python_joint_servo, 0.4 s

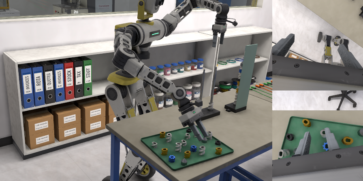R joints 81 57 -108 76 -124 29 51, 615 -401 82, 66 -6 -75, -9 -100 0, 36. L joints -20 126 29 110 123 -83 33, 378 317 332, 0 0 -100, 0 -100 0, 110. Torso joints 405. Base. Camera 1030 -1572 741, -51 78 -36, 83 56 4
right.servo_j([1.412, 0.986, -1.887, 1.330, -2.161, 0.515, 0.885])
right.gripper.move(0.036)
left.servo_j([-0.344, 2.192, 0.503, 1.915, 2.146, -1.454, 0.574])
left.gripper.move(0.110)
torso.move(0.405)
base.move(0.000, 0.000, 0.000)

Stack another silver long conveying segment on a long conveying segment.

right.servo_j([1.395, 0.955, -1.884, 1.235, -2.115, 0.488, 0.847])
left.servo_j([-0.343, 2.194, 0.504, 1.914, 2.148, -1.456, 0.573])
